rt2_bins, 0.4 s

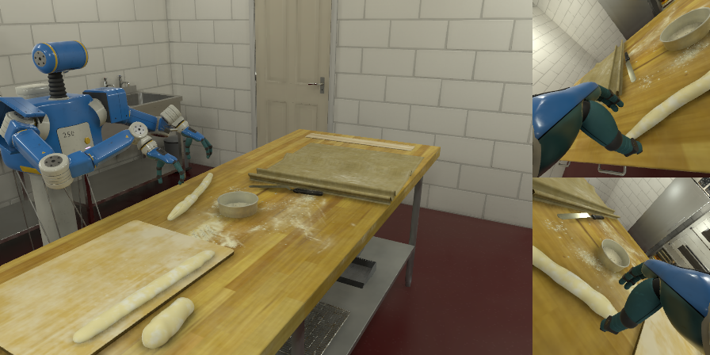R 576 61 124, 8 1 -100, 96 27 8, 75, tips 15 2 125, 21 92 126, 4 91 125. L 460 377 123, 7 4 -100, -89 -44 -8, 75, tips 15 -2 125, 21 -92 126, 4 -92 125. Base. Camera 1772 -1195 739, -49 81 -34, 86 51 -1

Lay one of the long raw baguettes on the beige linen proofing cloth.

0 129 128 127 128 128 128 55 128 128 128 128 128 128 128 128 128 129 128 128 128 128 128 56 128 128 128 128 128 128 128 128 128 129 128 128
